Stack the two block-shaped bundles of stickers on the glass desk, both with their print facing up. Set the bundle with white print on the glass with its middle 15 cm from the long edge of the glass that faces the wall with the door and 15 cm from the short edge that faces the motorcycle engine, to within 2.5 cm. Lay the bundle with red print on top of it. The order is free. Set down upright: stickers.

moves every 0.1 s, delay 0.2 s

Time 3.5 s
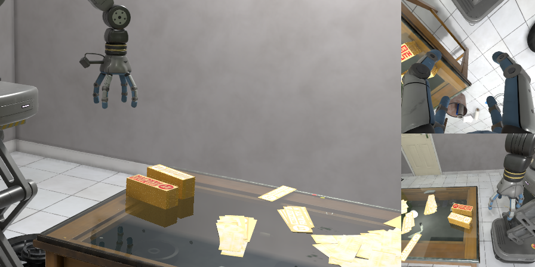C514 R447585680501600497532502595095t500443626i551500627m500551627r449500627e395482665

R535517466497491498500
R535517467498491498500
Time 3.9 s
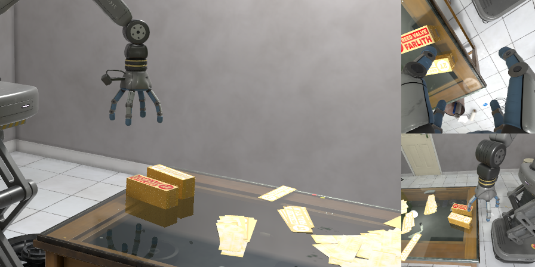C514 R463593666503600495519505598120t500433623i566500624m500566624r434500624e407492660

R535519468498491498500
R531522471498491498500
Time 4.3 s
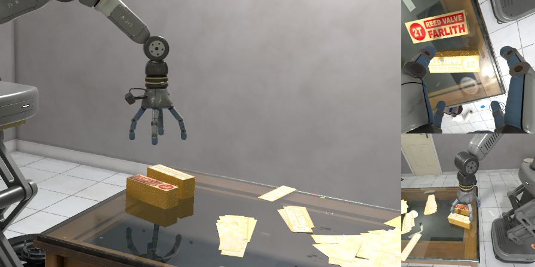C514 R479601652506600493505507600122t500432623i567500623m500567623r433500623e417505654

R510522490
R503513496
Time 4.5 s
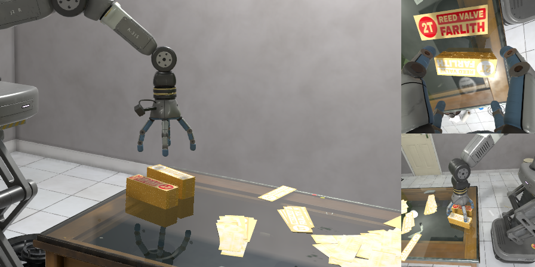C514 R485607647507599492499508600122t500432623i567500623m500567623r433500623e420514651

R500504499500500499500
hold
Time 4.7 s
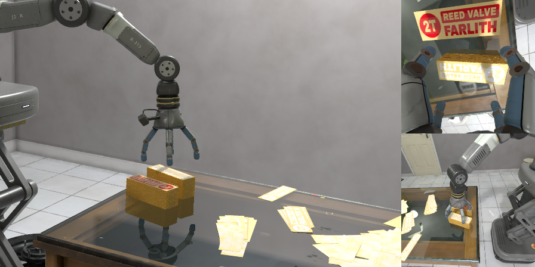C514 R486612645508599491499509600122t500432623i567500623m500567623r433500623e422520650

hold
R499499500
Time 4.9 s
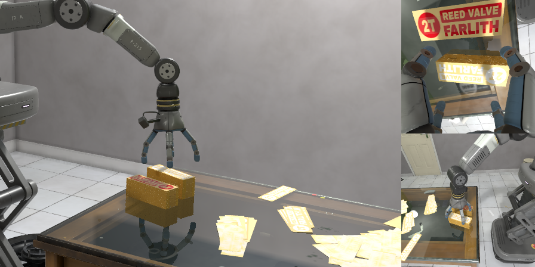C514 R486613645508599491499509600122t500432623i567500623m500567623r433500623e422521650

Rt500501500i499500500m500499500r501500500
R499503501t500513500i488500500m500488500r512500500
R499510501
R499518501500501500500i489500500m500489500r511500500
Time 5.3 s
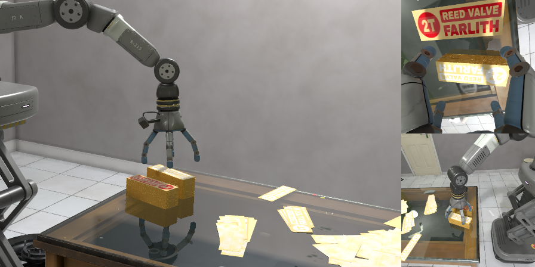C514 R486613645509599491499509600121t500433623i567500623m500567623r433500623e422521650

R499524501t500505500i489500500m500489500r511500500
R499524501t500504500i489500500m500489500r511500500
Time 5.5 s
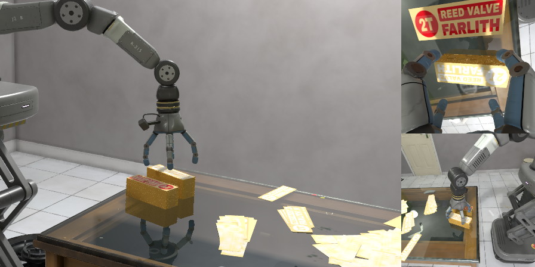C514 R487615646509599491499509600104t500442623i559500623m500559623r441500623e423523650

R499519500t500504500i489500500m500489500r511500500
R499512500t500506500i488500500m500488500r512500500
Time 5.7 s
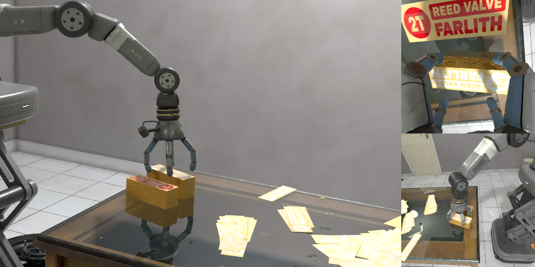C514 R487620646508599491500509600095t500445623i554500623m500554623r446500623e424527651

Rt500508500i488500500m500488500r512500500
Rt500509500i488500500m500488500r512500500
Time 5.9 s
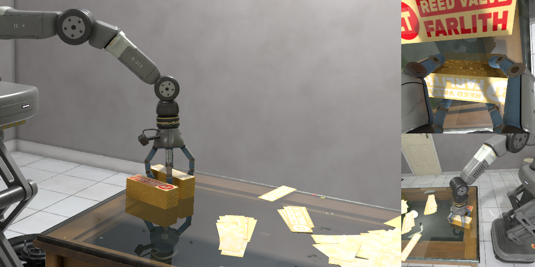C514 R487625646508599491500509600086t500448623i547500623m500547623r453500623e424532651

Rt500508500i489500500m500496500r504500500
Rt500511500i500500499m500501500r498500500
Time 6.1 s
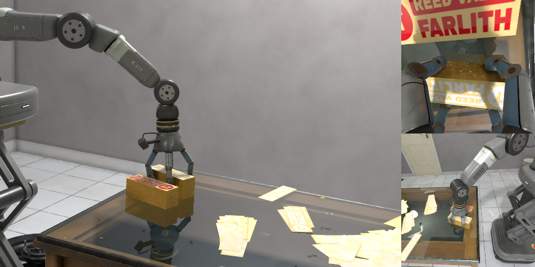C514 R487627646508599491500509600075t500452623i540500623m500541623r459500623e424533651

Rt500512500m500502499
Rt500504499i490500497m500489497r511500497
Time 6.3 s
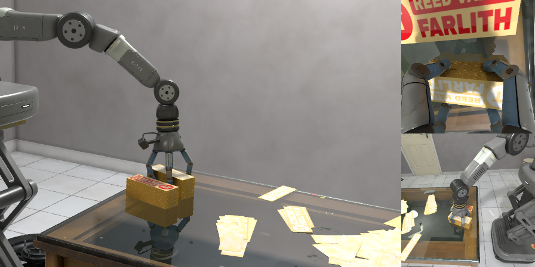C514 R487626646508599491500509600068t500457623i539500624m500538624r462500624e424533651

Rt500509497i477500494m500475493r526500493
Rt500517494i469500489m500464487r536501486
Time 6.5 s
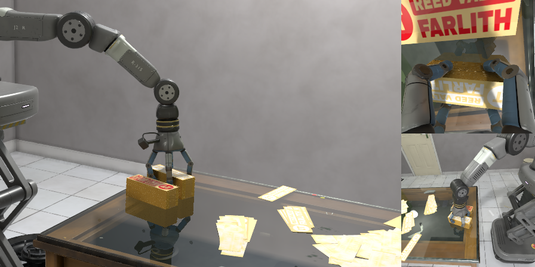C514 R487626646508599491500509600066t500462624i539500623m500540624r460500624e424533651

Rt500519494i468500488r535501486
Ri469501488m499467487r533501486
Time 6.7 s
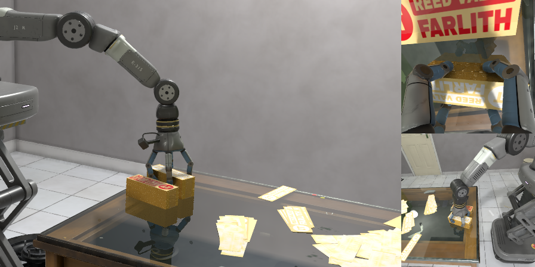C514 R487627646508599491500509600064t500462623i537500623m500538623r462500623e424533651

Ri469501488r533501486
Ri469501488m499469488r532501487
Ri469501488m499469488r532502487
Ri469501488m499469488r532502487
R498496499i469501488m499468488r532502487
Ri469502488m499468488r532502487
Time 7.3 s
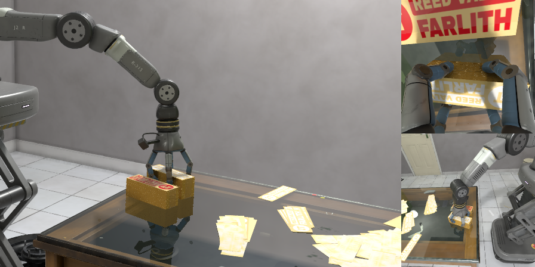C514 R487627646508599491500509600061t500463623i537500623m500537623r464500623e424533651

Ri469502488m499468488r532502487
Ri469502488m498468488r532502487
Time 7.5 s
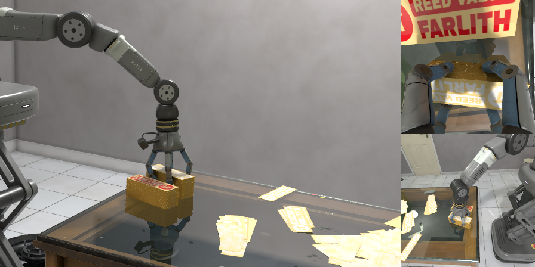C514 R486626646508599491500509600061t500462623i537500623m500537623r464500623e424532651

Ri469502488m498468488r532503487
R498496500i469502488m498468488r532503487
R498489500i469502488m498468488r532503487
R499480500i469503488m498468488r532503487
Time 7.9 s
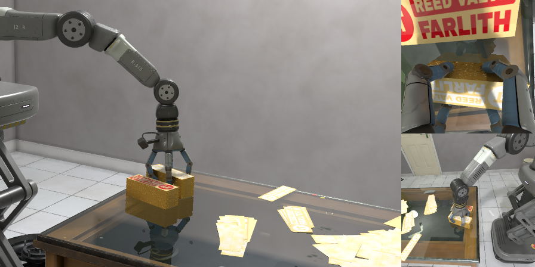C514 R486626646508599491500509600061t500462623i537500623m500537623r464500623e424532651

R499468500i469503488m498468488r532503487
R498459499i469503488m498468488r532503487
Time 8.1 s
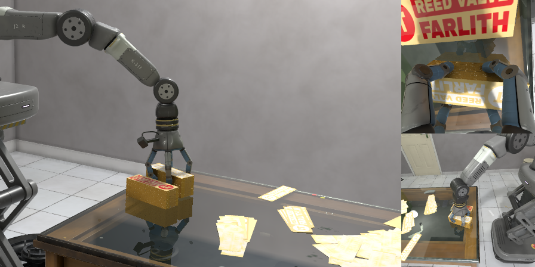C514 R486625646508599491500509600061t500462623i537500623m500537623r464500623e424531651

R498462499i469503488m498468488r532504487
R498472499i469503488m497468488r532504487
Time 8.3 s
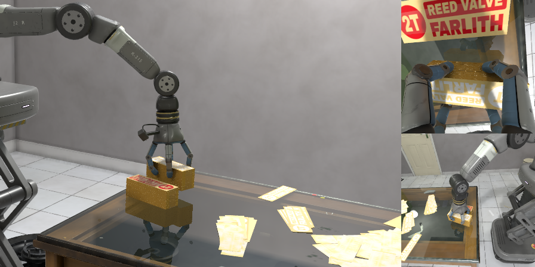C514 R486619646508599491500509600061t500462623i537500623m500537623r464500623e423526651

R499485500i469503488m497468488r532504487
R499493500i469504488m497468488r532504487
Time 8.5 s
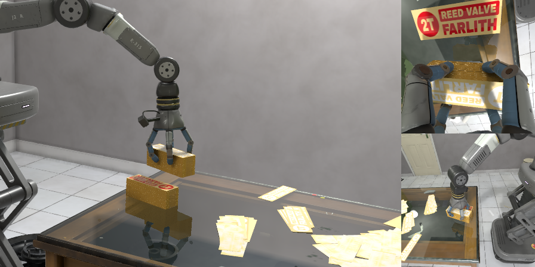C514 R486611646509599491500509600061t500463623i537500623m500537623r464500623e422519651

Ri469504488m497468488r532504487
Ri469504488m497469488r532504487
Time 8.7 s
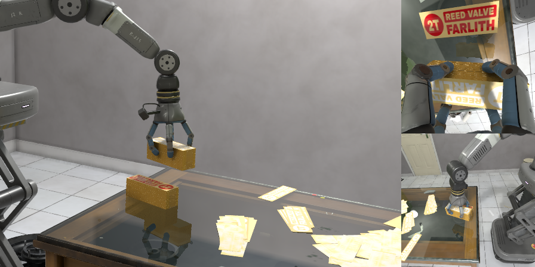C514 R486607646508599491500509600061t500463623i537500623m500537623r464500623e421517651

R499498499i469504488m497469488r532504487
R497498492i469504488m497468488r532504487
R495499484i469504488m497468488r532504487
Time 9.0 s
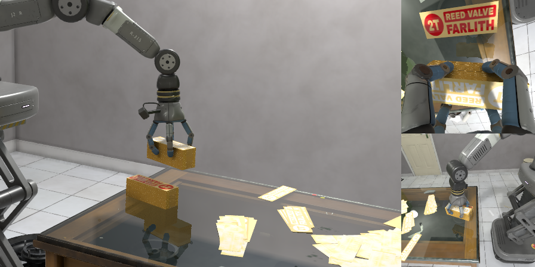C514 R486607646508599491500509600061t500463623i537500623m500537623r464500623e421517651

R493499472i469504488m497468488r532504487
R491500461500499500500i470504488m497469488r532505487
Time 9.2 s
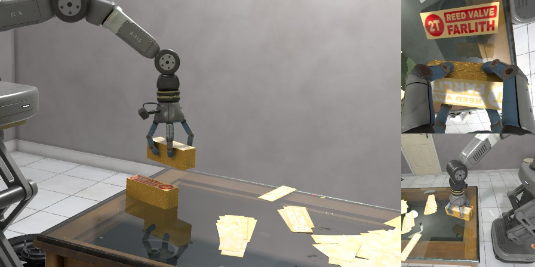C514 R486607645508599491500509600061t500463623i537500623m500537623r464500623e421517650

R489500455500497500500i470504488m497468488r532505487
R488501452500497500500t500517495i470504489m497468488r532505487
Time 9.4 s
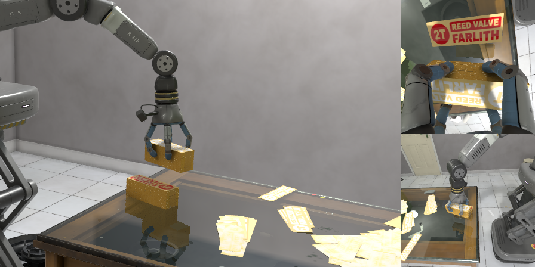C514 R485608639508599491500509600061t500462623i537500623m500537623r464500623e421516647

R488501450500497500500i470504489m497468488r532505487
R488500450499497500500i470505489m497468488r532505487
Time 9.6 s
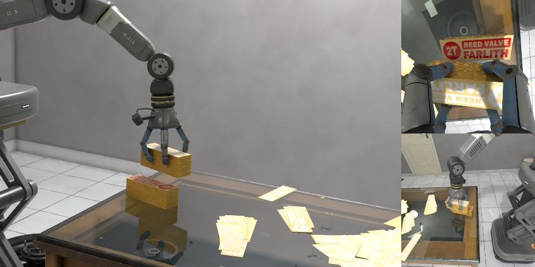C514 R483608630508599492497508600061t500463623i537500623m500537623r464500623e420515642

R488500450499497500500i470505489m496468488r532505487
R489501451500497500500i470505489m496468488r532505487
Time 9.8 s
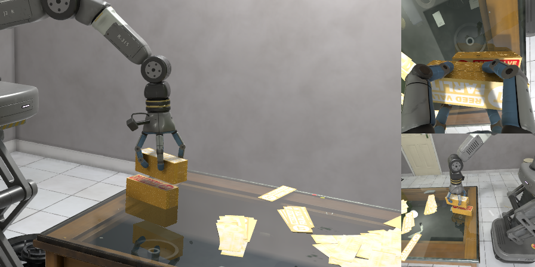C514 R481609619509599492495508600061t500462623i537500623m500537623r464500623e419515636

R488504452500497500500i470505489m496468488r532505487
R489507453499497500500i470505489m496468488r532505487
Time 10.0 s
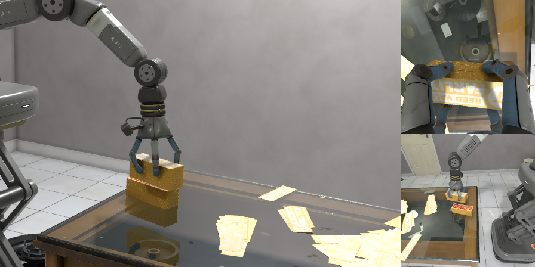C514 R478609608509599492493509599061t500462623i537500623m500537623r464500623e418516630

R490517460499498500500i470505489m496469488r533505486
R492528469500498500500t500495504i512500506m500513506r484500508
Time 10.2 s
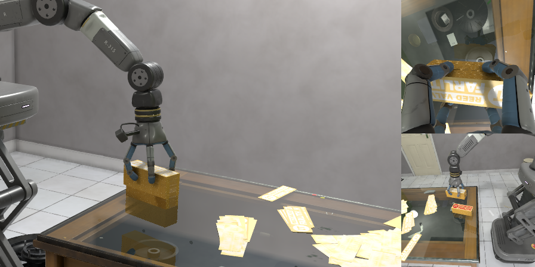C514 R476610598509599493491508599061t500462623i537500623m500536623r465500623e417518625

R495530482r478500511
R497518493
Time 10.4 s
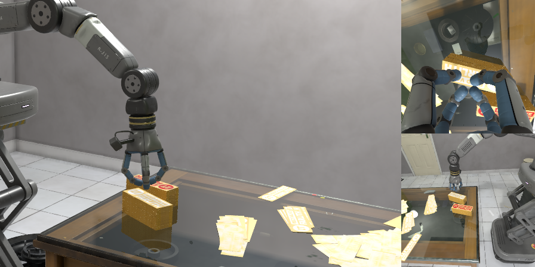C514 R474614589509599492489509599018t500478618i511500614m500509613r492500612e416523620

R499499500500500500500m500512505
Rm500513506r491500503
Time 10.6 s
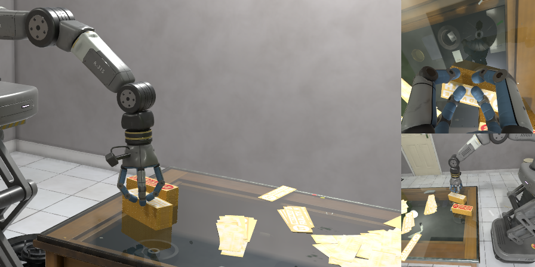C514 R473620584509599493487508599032t500473622i521500621m500518618r481500620e416530617

Rm500515506
R499501502m500515506r498500501
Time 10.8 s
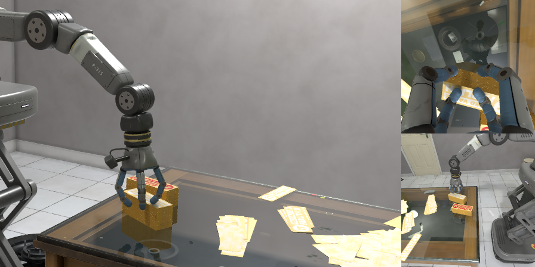C514 R473620584509599493488508599037t500471623i529500623m500520619r474500622e415531617

Rm500517505
Rm500518505
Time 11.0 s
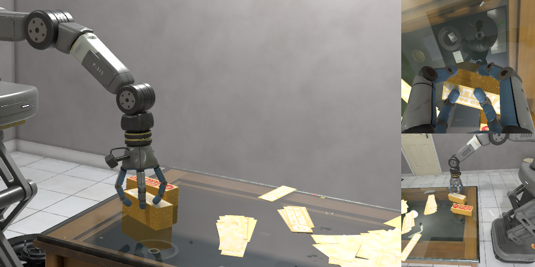C514 R473620584509599493487508599039t500470623i530500623m500522620r470500623e415531617

R499498503t500488500i512500500m500533503r489500500
R499492503t500476500i524500500m500550498r477500499
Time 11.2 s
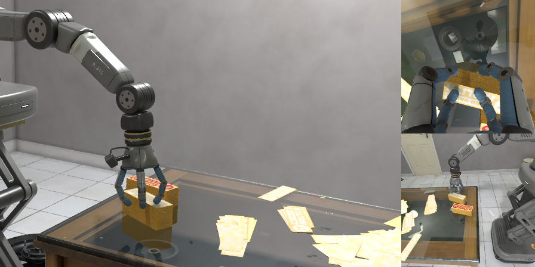C514 R473619584509599493487508599039t500470623i530500623m500523621r469500624e415530617

R499485505500502500500t500466500i534500500m500564489r466500500
R500480507499505500500t500468499i534500499m500559478r466500499
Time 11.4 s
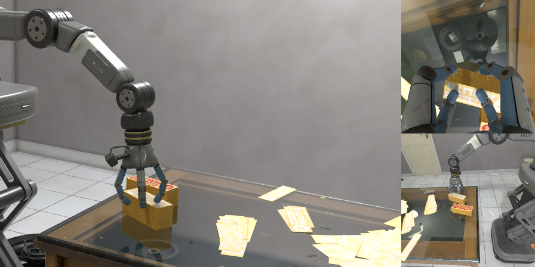C514 R473618584509599493487508599055t500465624i534500623m500533623r465500624e415530617

R502481513499509500500t500480499m500517496
R503489520500512500500i512500499m500492506
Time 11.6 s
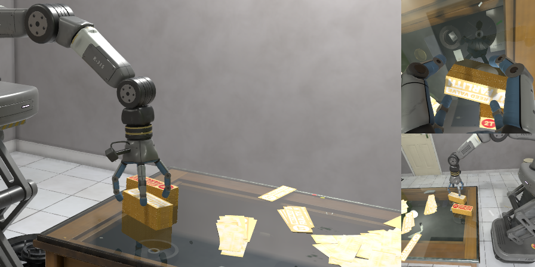C514 R473615585509599493489508599119t500443624i555500625m500575620r444500625e415527617

R504496522500512499500t500497499m500481512
R503500519500510499500t500498500m500486508
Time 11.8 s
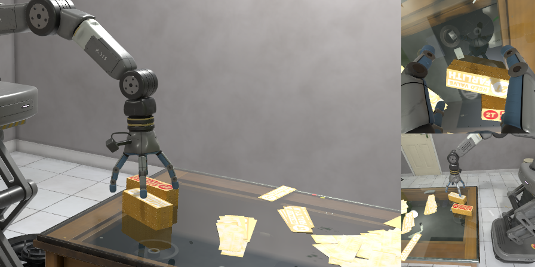C514 R474612588508599492497509600126t500430623i570500623m500590613r429500624e415523619

R502500513500506500500
hold
